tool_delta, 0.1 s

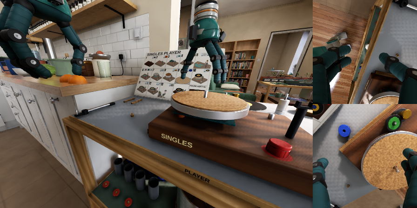R 136 24 347, 1 100 -1, 42 -1 -91, 126, tips 0 -76 144, 12 74 146, -12 75 146. L -197 0 224, 0 100 0, 28 0 96, 50, tips 0 34 145, 12 -33 147, -12 -32 147. Base. Head 0 19. Camera 176, 0 32 95, 100 0 0

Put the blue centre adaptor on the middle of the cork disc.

R523463516502500471492t500506501i500489501m500489501 L500500500500500500501t500500500i500499500m500500500
